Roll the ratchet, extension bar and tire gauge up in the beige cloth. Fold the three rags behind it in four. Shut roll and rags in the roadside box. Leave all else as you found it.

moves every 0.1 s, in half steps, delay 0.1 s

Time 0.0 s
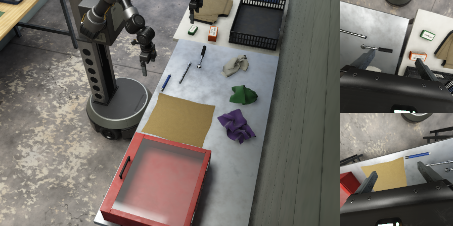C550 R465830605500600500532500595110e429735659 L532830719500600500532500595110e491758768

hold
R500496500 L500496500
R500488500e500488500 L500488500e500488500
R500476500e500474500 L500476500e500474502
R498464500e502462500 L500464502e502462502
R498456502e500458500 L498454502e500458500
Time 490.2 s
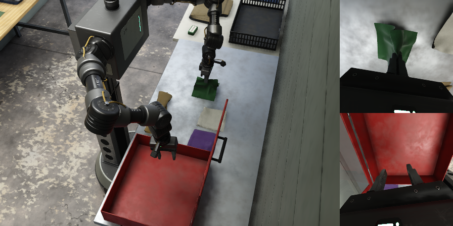C550 R490831461510599497402510515055e439728438 L545863611499600498468498405003e553759663

L477454464496500502500
L474460458496500502500
L468468451496500502500
L468472449496502502500
L469476447494500501500
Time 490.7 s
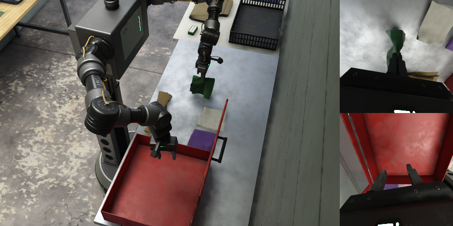C550 R490831461510599497402510515055e439728438 L538852601498600494468494406003e555753657

L467478447494500503500
L464482449494500503500
L464486449494500503500e500492454
L466490449494500501500e498496452
L468492453494500501500
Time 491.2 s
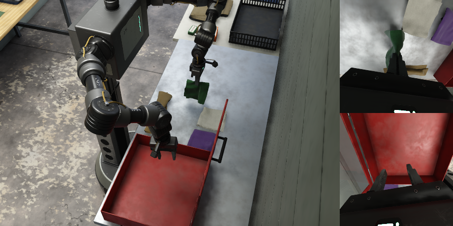C550 R490831461510599497402510515055e439728438 L529846588496599489468488406003e555752645

L473494464494500501500
L482496476496500502500
L489498489
L496500498
hold
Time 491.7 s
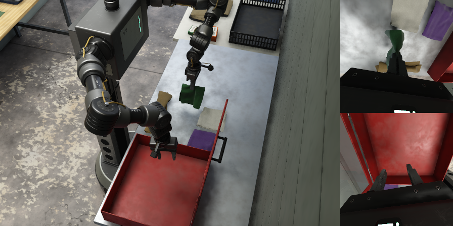C550 R490831461510599497402510515055e439728438 L523845579495599485468485407003e554753638

hold
hold
hold
hold
hold
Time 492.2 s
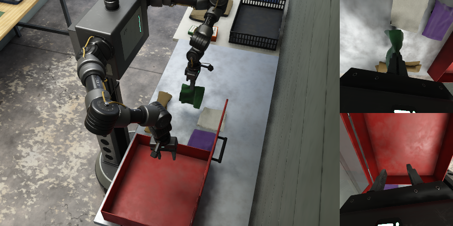C550 R490831461510599497402510515055e439728438 L523845579495599485468485407003e554753638

hold
hold
hold
hold
hold
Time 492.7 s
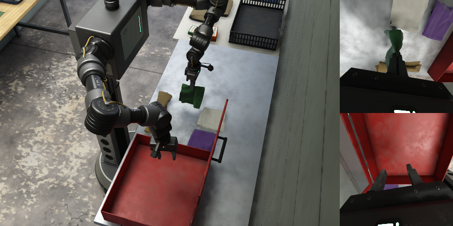C550 R490831461510599497402510515055e439728438 L523845579495599485468485407003e554753638

hold
hold
hold
hold
hold
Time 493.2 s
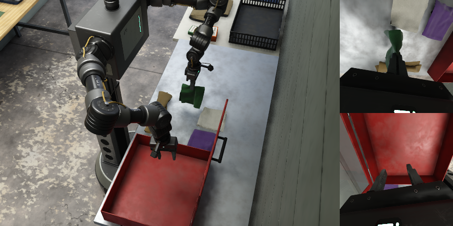C550 R490831461510599497402510515055e439728438 L523845579495599485468485407003e554753638

hold
L488496481496500502500
L475494460492500503500
L463490441488500503500
L452486428488500503500
L446486411486500505500
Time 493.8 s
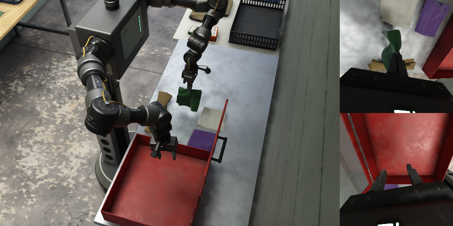C550 R490831461510599497402510515055e439728438 L517844570493598479468478408003e553754634

L442492403486500505500e479512424
L446496403488500505500
L455498414490500503500
L468500427490500503500
L474500429488500503500
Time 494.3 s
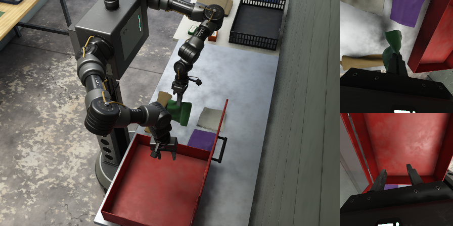C550 R490831461510599497402510515055e439728438 L504842546489595470469468411003e548758615

L462502386486500505500
L452516357483500507500e446534411
L485572461477500506500e490574519
L530630589473500508500e534624660
L545660630469498511500e522650703
